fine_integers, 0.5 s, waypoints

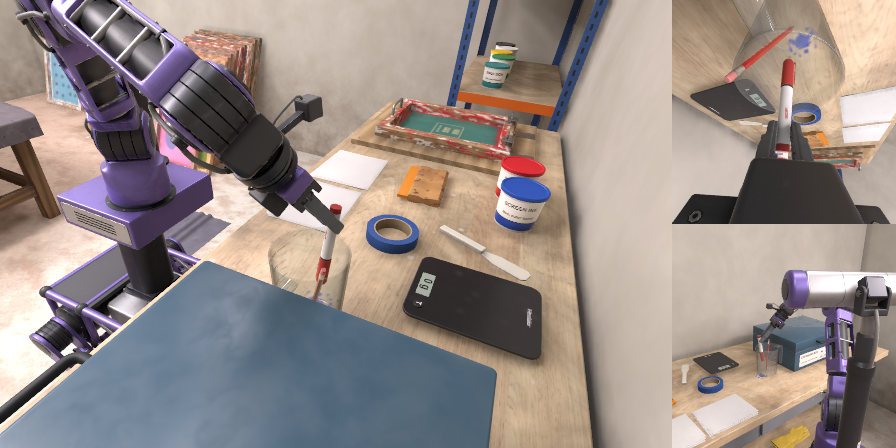R 583 -137 186, 27 57 -77, -90 44 1, 15. Camera 763 -552 493, -31 76 -57, 91 41 5
58251,-13739,18612,-13336,21377,4884,1544

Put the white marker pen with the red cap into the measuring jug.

58052,-14065,12536,-13338,21394,4853,28
